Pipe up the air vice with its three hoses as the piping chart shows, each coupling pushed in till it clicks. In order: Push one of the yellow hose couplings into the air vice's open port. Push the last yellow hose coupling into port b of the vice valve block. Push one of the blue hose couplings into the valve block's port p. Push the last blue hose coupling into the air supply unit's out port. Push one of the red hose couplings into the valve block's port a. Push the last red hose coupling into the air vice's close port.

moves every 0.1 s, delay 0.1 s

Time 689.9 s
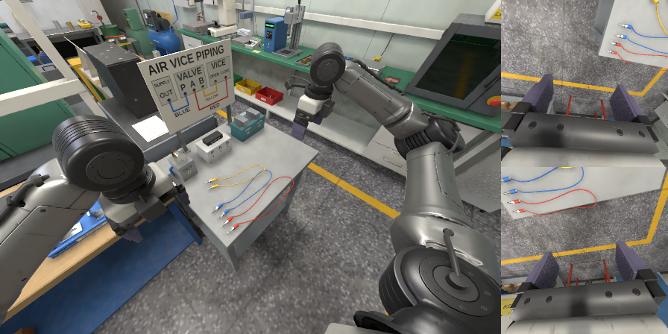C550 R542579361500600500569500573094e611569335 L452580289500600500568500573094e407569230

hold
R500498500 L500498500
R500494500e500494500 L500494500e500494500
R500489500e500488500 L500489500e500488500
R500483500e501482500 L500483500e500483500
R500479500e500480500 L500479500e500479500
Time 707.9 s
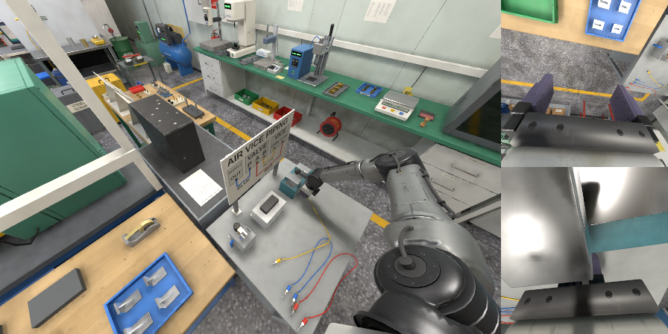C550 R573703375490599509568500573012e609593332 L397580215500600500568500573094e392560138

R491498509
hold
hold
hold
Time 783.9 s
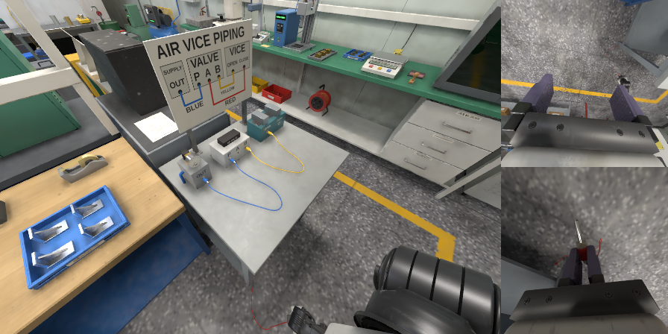C550 R553765242516599500496500400012e582651216 L397578215500600500568500573094e392559138

R500478500e500478501 L500478500e500478500
R500478500e500478500 L500478500e500478500
R500478500e500478500 L500478500e500478500
R500479500e499478500 L500478500e500478500
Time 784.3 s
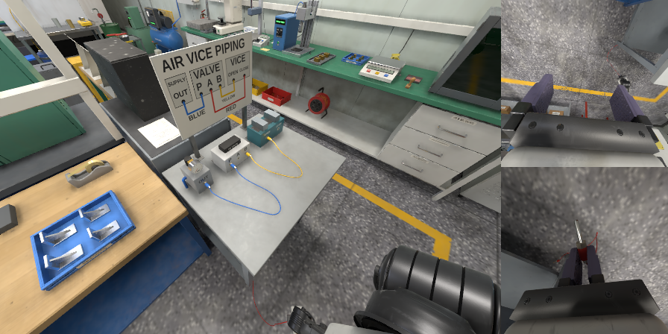C550 R553765242516599500496500400012e582651216 L397578215500600500568500573094e392559138

R500478501e500478500 L500477500e500478500
R500478500e500478500 L500478500e500478500
R500479500e500478501 L500480500e500478500
R500481500e498479502 L500482500e500479499
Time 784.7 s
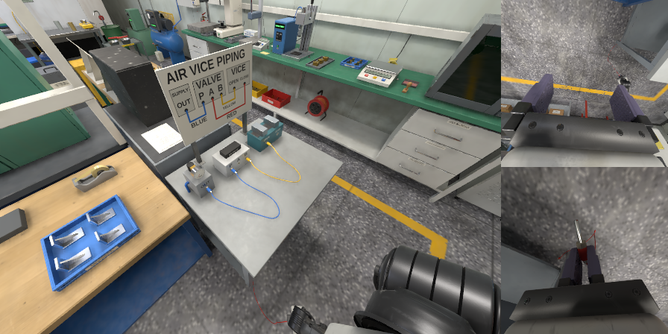C550 R553765242516599500496500400012e582651216 L397578215500600500568500573094e392559138

R500484500e497482504 L500484500e500481499
R500488500e498486502 L500488500e500485499
R500491500e499491501 L500491500e500490500
R500494500 L500495500e500495500
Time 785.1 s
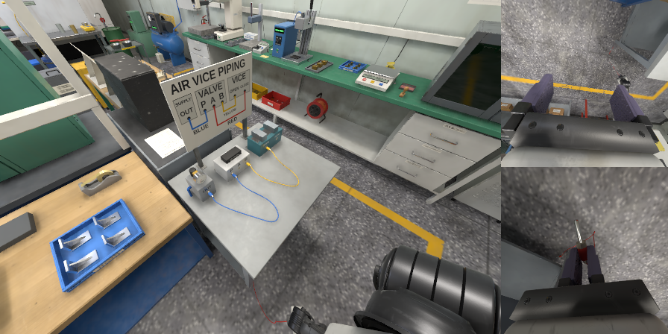C550 R554767242516599500496500400012e581652217 L397580215500600500568500573094e392560137

R500497500
hold
L500499500
hold
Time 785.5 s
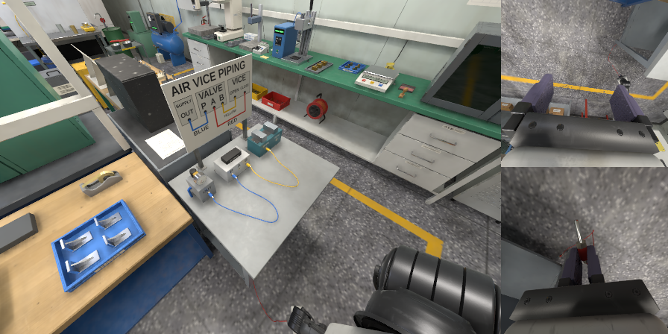C550 R554767242516599500496500400012e581652217 L397580215500600500568500573094e392560137

hold
hold
hold
R500498500 L500498500
R500492500e500492500 L500492500e500493500
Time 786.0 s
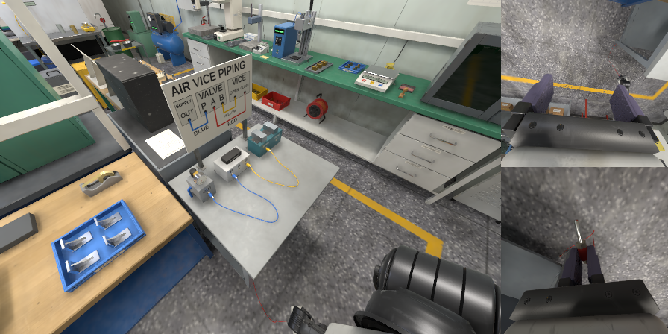C550 R554767242516599500496500400012e581652217 L397580215500600500568500573094e392560137

R500484500e500484500 L500484500e500484500
R500477500e501477499 L500477500e500477500
R499472500e503475496 L500472500e500476501
R500474500e502476497 L500474500e500477501
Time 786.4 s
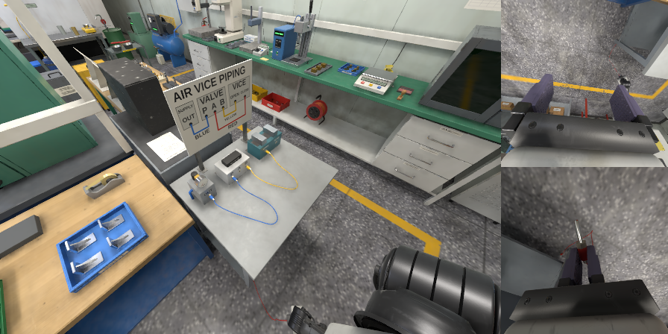C550 R554766242516599500496500400012e582653216 L397579215500600500568500573094e392561137

R500477500e501478499 L500477500e500478501
R500480500e500479500 L500480500e500479500
R500479500e500479500 L500479500e500479500
R500479500e500479500 L500479500e500479500
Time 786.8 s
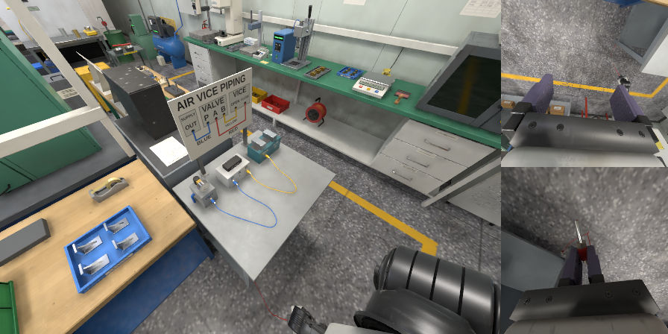C550 R553765242516599500496500400012e582652216 L397578215500600500568500573094e392560138

R500479500e499479501 L500480500e500479500
R500483500e497480503 L500483500e500480499
R500490500e496486505 L500489500e500485499
hold
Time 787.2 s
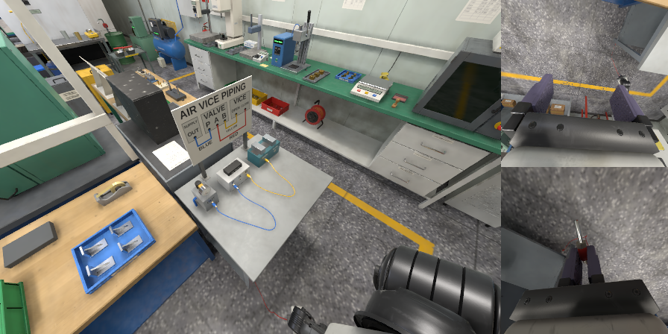C550 R554766242516599500496500400012e582652216 L397579215500600500568500573094e392560138

hold
L500500500
hold
hold
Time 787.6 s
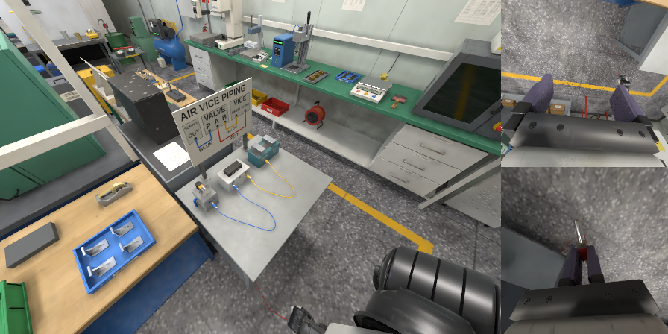C550 R554767242516599500496500400012e581652217 L397580215500600500568500573094e392560137

hold
R500499500
hold
hold
Re503501503
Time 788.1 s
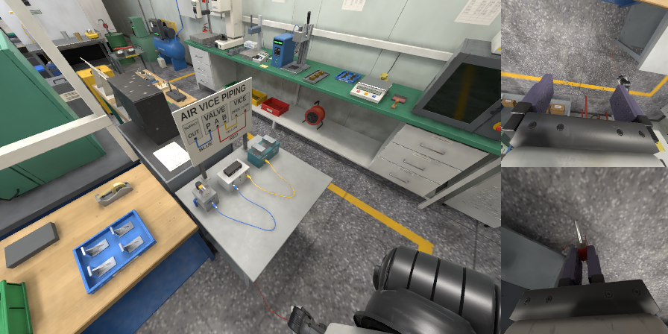C550 R554767242516599500496500400012e581652217 L397580215500600500568500573094e392560137

Re508501507
Re511502511
R501499502500499500500
R503498506500495500500
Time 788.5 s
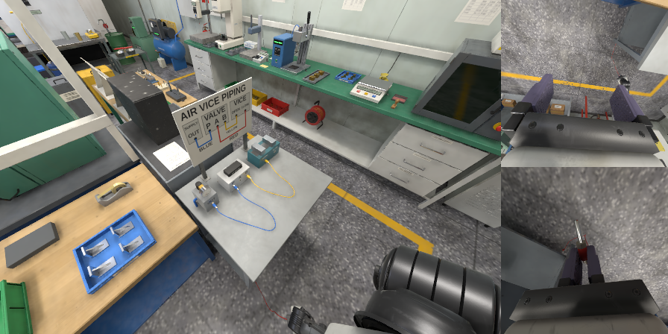C550 R553767242516599500496500400012e584652219 L397580215500600500568500573094e392560137

R506495510500491500500
R510492515500486500500
R513490519500483500500
R514489521500481500500
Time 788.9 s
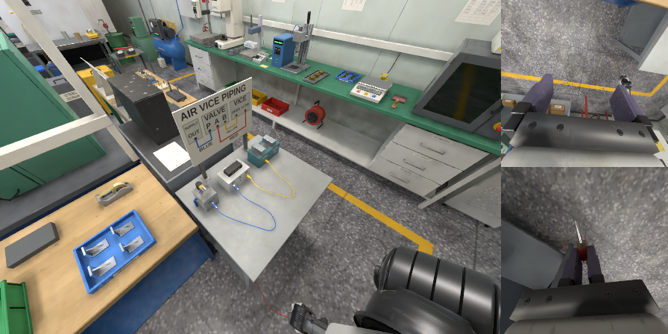C550 R556765246516599502508501400012e588652222 L397580215500600500568500573094e392560137

R513487522500480500500
R513485522500480500500
R513485521500480500500e529493522
R512484520500480500500
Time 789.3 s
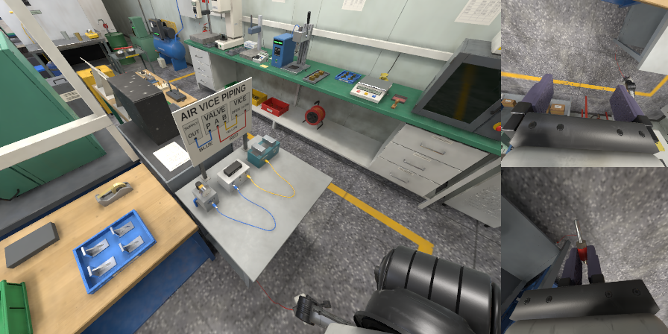C550 R561760255515599506535501406012e599650228 L397580215500600500568500573094e392560137

R512483521500480500500
R511483520499480500500
R511482519499480500500
R510481519500480501500
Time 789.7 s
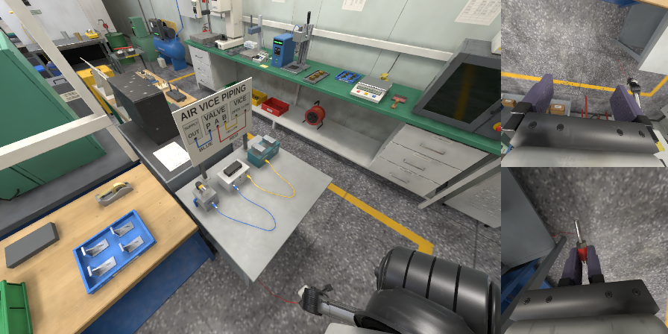C550 R566753263513599510561500420012e610646237 L397580215500600500568500573094e392560137

R510481519500480501500
R509481519500480500500e523486530
R509480519500480500500e522485532
R508480518500480500500e520483532
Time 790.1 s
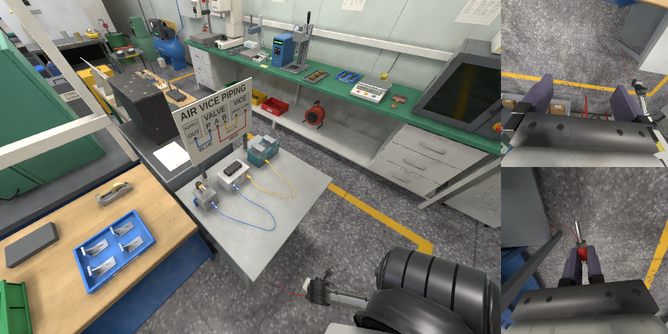C550 R570745271509599513581500441012e620640248 L397580215500600500568500573094e392560137

R508480517500480500500
R507479517500480500500
R507478518500480500500
R507478517500479500500
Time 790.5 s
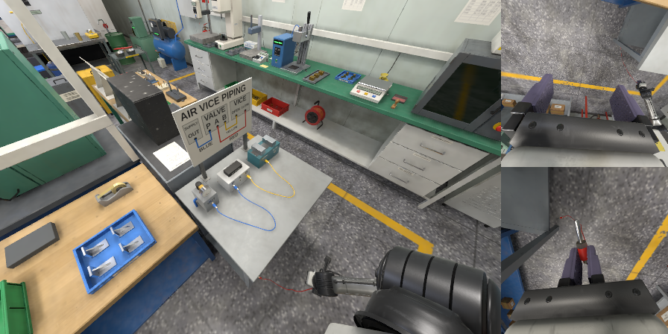C550 R573736278505599515594500467012e628633261 L397580215500600500568500573094e392560137

R506479517500480500500e512477539
R505478517500480500500e509476543
R504478518500480500500e507475542
R505477517500480500500
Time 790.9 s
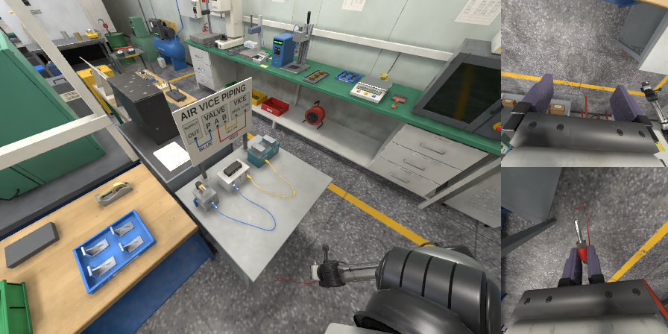C550 R576727285500599516600500495012e633624276 L397580215500600500568500573094e392560137

R504478516500480500500
R503477516500480500500
R502477517500480500500
R501477516500480500500
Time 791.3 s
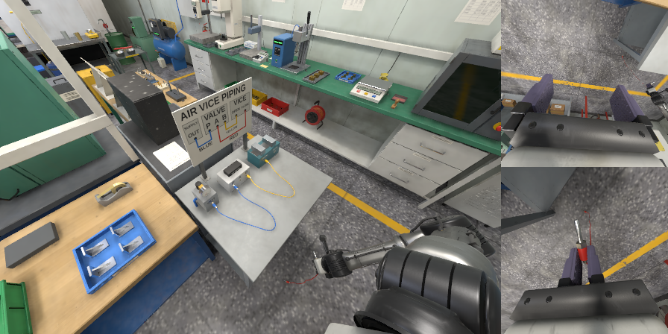C550 R577718292496599516597500524012e635613291 L397580215500600500568500573094e392560137

R501477516500480500500
R500477516500480500500
R499477517500479500500
R498477517500479500500
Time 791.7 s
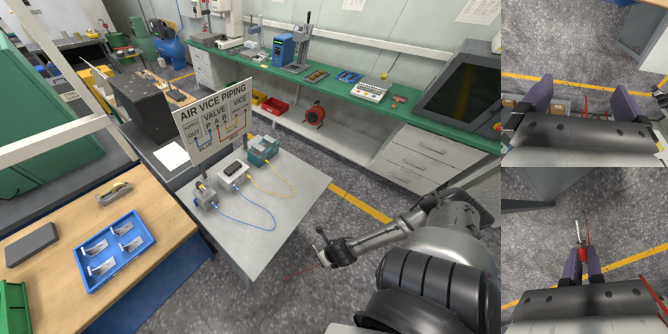C550 R578708299492599514586500551012e634601304 L397580215500600500568500573094e392560137

R496476518500482500500
R493470523500487500500
R490464529500492500500
R484460534
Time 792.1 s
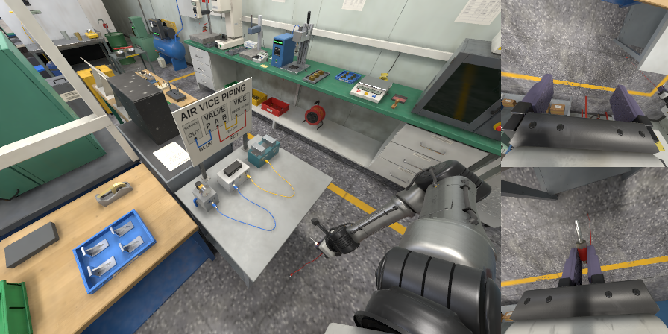C550 R576698306489599511571500571012e628587317 L397580215500600500568500573094e392560137

R478461536
R472465537
R468470536
R463475536
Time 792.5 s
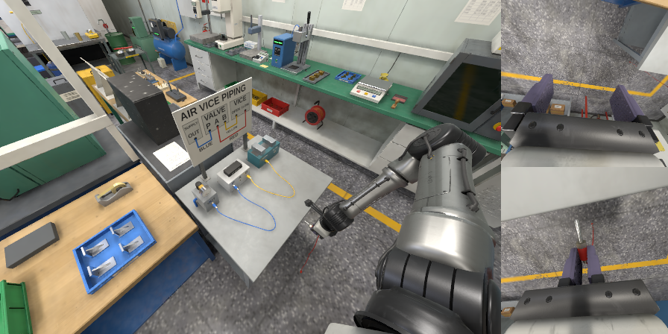C550 R568682321488599511568500573012e618569330 L397580215500600500568500573094e392560137

R461481534e510520492
R464487530e528555473
R467492525e528575465
R468495524e511582468
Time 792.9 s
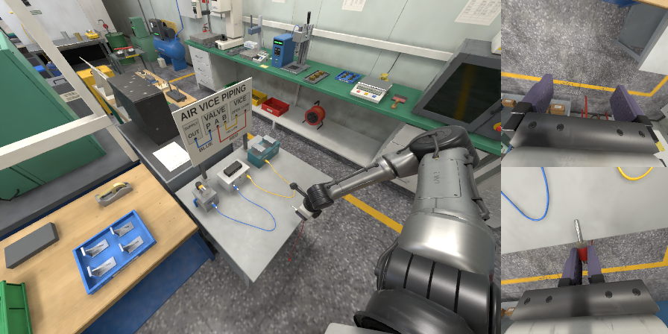C550 R552673335488599511568500573012e621576327 L397580215500600500568500573094e392560137

R459497528e488586477
R454500529e469577489
R451504530e456560502
R451506532e449546509
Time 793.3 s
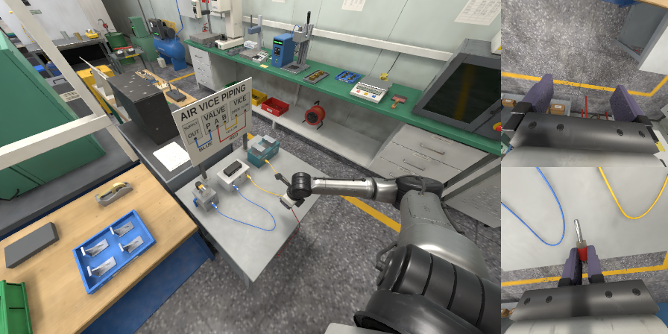C550 R537672346488599510569501573012e618609317 L397580215500600500568500573094e392560137

R451509532
R451511530
R453514529
R456516528
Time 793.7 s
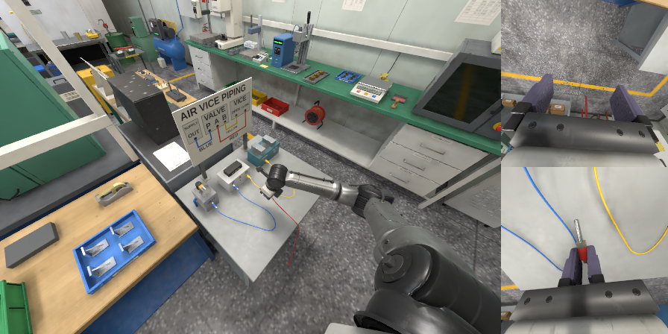C550 R517675358488599510568501573012e597626321 L397580215500600500568500573094e392560137

R463517525
R470516521
R479514517
R486511513
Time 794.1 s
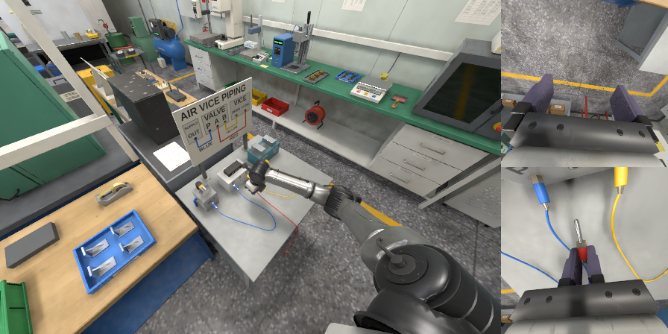C550 R500682368488599510568501573012e577632323 L397580215500600500568500573094e392560137

R491508509
R495505505500500500500
R498502503
hold
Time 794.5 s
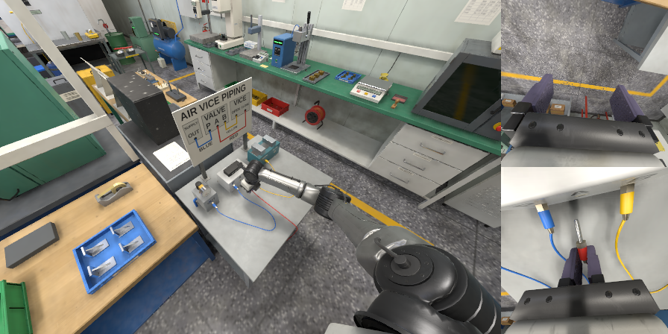C550 R496686372488599510569500573012e570632324 L397580215500600500568500573094e392560137

hold
hold
hold
hold
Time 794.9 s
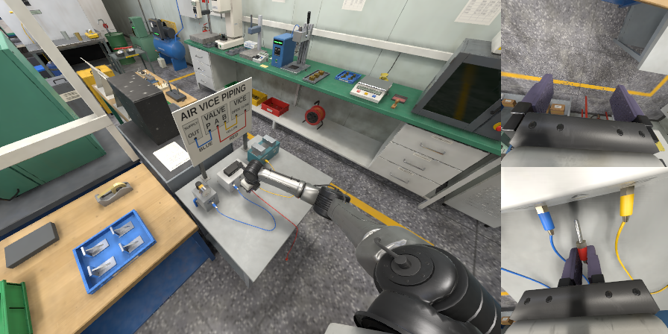C550 R496686373488599510569500573012e570632324 L397580215500600500568500573094e392560137

hold
hold
hold
hold
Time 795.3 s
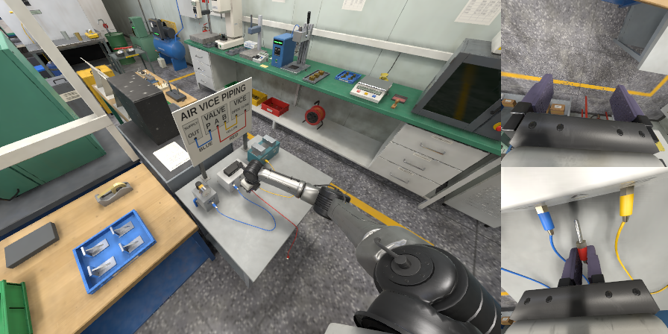C550 R496686373488599510569500573012e570632324 L397580215500600500568500573094e392560137

hold
hold
hold
hold
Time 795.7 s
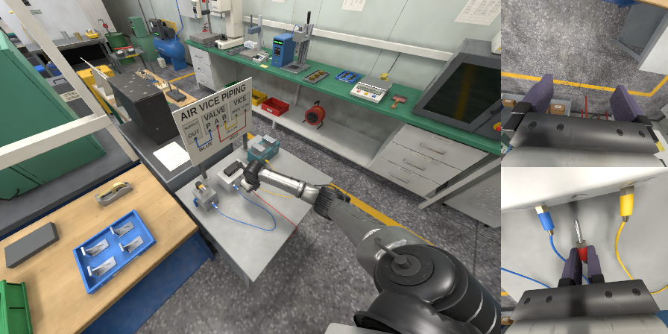C550 R496686373488599510569500573012e570632324 L397580215500600500568500573094e392560137

hold
hold
hold
hold
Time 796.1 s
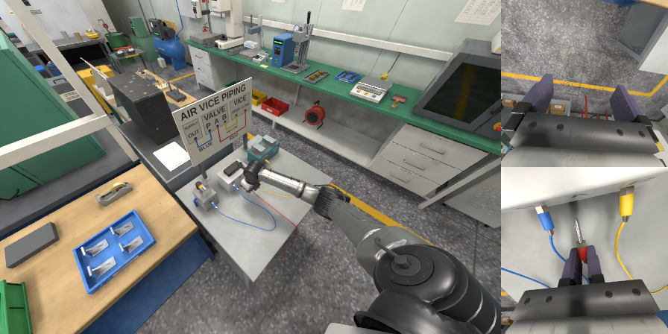C550 R496686373488599510569500573012e570632324 L397580215500600500568500573094e392560137

R500502505
R499504509
R498504511
R496503510
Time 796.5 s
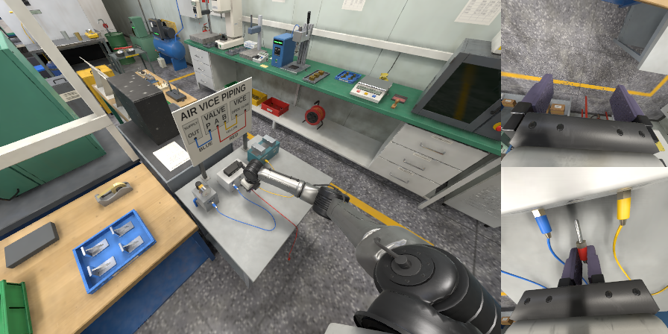C550 R496686374488599510569501573012e568632324 L397580215500600500568500573094e392560137

R496501509
R495500507501500500500
R494500506
R491499507
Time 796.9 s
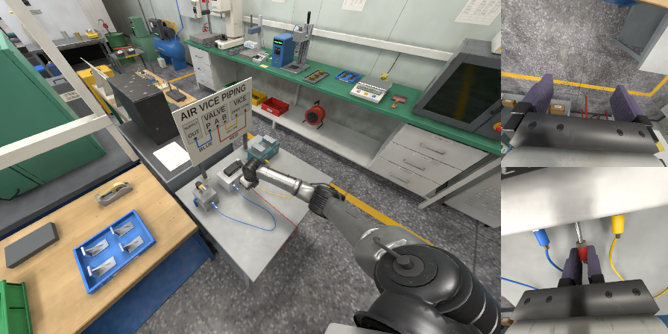C550 R494687378488599511569500573012e565632325 L397580215500600500568500573094e392560137

R489498510
R487498513
R486497513
R487497513
